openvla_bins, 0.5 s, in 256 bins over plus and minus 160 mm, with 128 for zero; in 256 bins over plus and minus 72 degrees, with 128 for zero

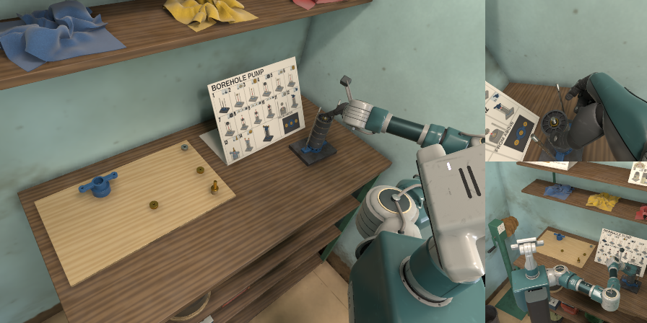R 325 -176 1139, -44 4 90, 84 -34 43, 40, tips 15 9 125, 15 84 126, 6 43 74, -10 40 66, -21 39 59. Base. Camera 886, 12 -68 -72

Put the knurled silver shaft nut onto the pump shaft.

77 98 103 106 136 117 106 128 128 128 128 128 128 128 128 128 128 128 128 128 128 128 128 128 128
